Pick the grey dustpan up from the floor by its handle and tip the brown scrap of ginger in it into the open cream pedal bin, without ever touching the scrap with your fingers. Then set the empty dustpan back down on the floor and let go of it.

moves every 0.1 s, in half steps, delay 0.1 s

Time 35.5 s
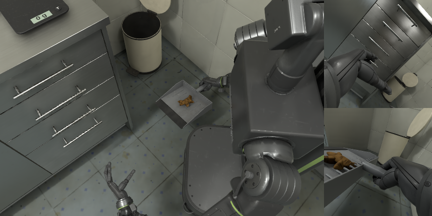C561 R549801442453586482433479571000t513535602i518541604m504539603r490539602l477541591e600702408 L453743312526498597595516475081t513510603i518411604m503411605r489410602l476412586e518702250

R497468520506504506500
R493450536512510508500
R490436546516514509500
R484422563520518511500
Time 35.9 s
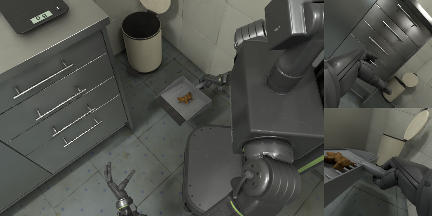C561 R548796446451586488436474572000t513535602i518541604m504539603r490539602l477541591e603701408 L453743312526498597595516475081t513510603i518411604m503411605r489410602l476412586e518702250

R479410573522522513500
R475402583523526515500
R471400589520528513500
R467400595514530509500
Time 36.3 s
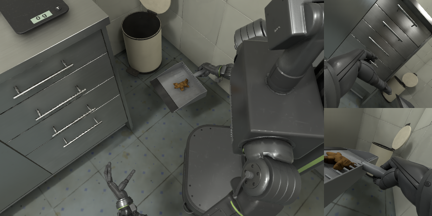C561 R544782459446584505447461575000t513535602i518541604m504539603r490539602l477541591e609698405 L453742312526498597595516475081t513510603i518411604m503411605r489410602l476412586e518702250

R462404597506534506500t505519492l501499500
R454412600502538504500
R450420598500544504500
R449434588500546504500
